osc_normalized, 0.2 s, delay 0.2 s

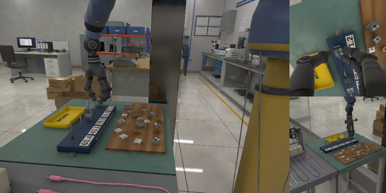R -256 -960 79, 0 6 -100, 52 85 5, 31, tips 0 -27 176, 15 26 178, -15 26 178. Base. Camera 629 -837 373, -94 12 -31, 12 99 3

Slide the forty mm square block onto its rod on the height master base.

[0.022, 0.024, 0.131, -0.014, 0.003, 0.023, 0.59, 0.000, 0.000, 0.000, 0.000, 0.000, 0.000, 0.000, 0.000, 0.000, 0.000, 0.000, 0.000]
